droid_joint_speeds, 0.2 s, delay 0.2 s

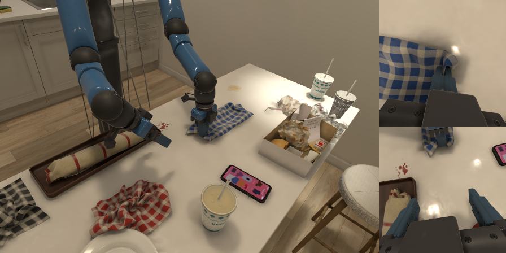R joints 20 31 71 41 -108 -100, 595 -255 1037, 6 64 -76, 100 -1 7, 94. L joints -26 41 43 -4 -80 22, 623 -29 935, 10 4 -99, -7 -100 -4, 4. Torso joints 809. Base. Camera 1043 -649 1560, -49 61 -63, 73 67 9

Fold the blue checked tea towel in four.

[0.01, -0.02, 0.03, 0.01, -0.01, 0.00, 0.00, 0.01, -0.11, 0.34, 0.00, -0.23, -0.02, 0.98, 0.001, 0.000, 0.000, 0.00]
